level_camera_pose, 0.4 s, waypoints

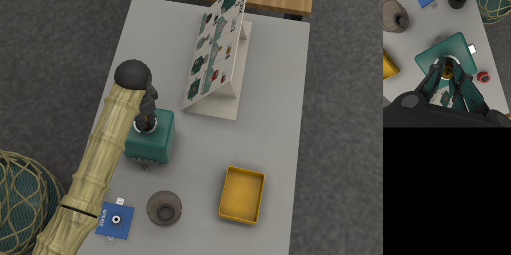R -133 1061 477, 0 100 1, -57 -1 82, 21. Camera 1275, 0 92 39, 100 0 0
R467765369500600501443499582021

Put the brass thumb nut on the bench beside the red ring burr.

R467759371500600501443499582011
